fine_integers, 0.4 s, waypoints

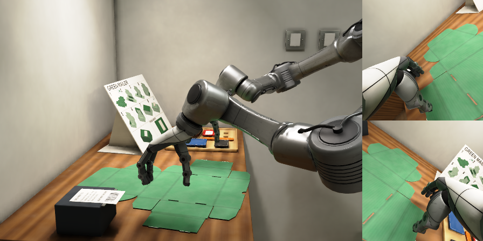R 633 -208 98, -5 2 -100, 99 -13 -6, 84, tips 11 1 134, 25 101 135, 6 102 135, -11 102 131. L 691 190 102, -3 1 -100, -99 16 4, 84, tips 11 -1 134, 25 -101 136, 6 -102 135, -11 -102 131. Base. Camera 538 1118 463, 12 -97 -22, -99 -13 -1
63316,-20768,9825,-23199,-20424,429,8354,1054,147,13397,2470,10074,13529,643,10168,13526,-1131,10177,13128,69069,18952,10244,20159,-23801,-435,8370,1054,-148,13397,2477,-10120,13576,644,-10157,13526,-1130,-10176,13128,0,0,0

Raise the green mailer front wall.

64185,-21263,2425,-23297,-20314,517,7098,1064,781,13440,2472,9843,13590,643,9846,13528,-1130,9947,13129,70830,19375,2644,20165,-23803,-517,7123,1064,-782,13439,2479,-9875,13638,645,-9834,13528,-1130,-9945,13129,19,-29,8
